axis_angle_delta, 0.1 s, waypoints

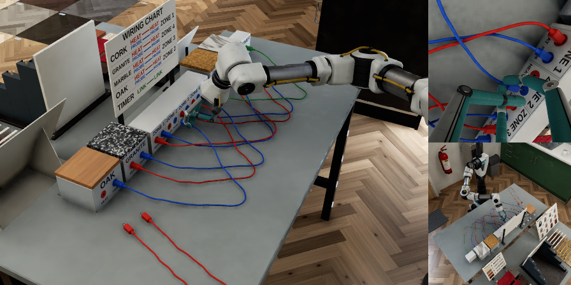R 734 -366 44, 45 -5 -89, 88 -9 46, 26, tips 0 37 173, 9 8 200, -5 7 200. Base. Camera 246 740 936, 28 -73 -62, -93 -36 0

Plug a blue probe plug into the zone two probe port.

position: 0.2 -0.2 -0.2; rotation: -0.08 -0.20 0.98 2.9; gripper: 2.7; thumb: 0.0 0.0 -0.1; index: -1.6 -0.2 -0.5; middle: 1.6 -0.2 -0.6
base: 0.0 0.0 0.0
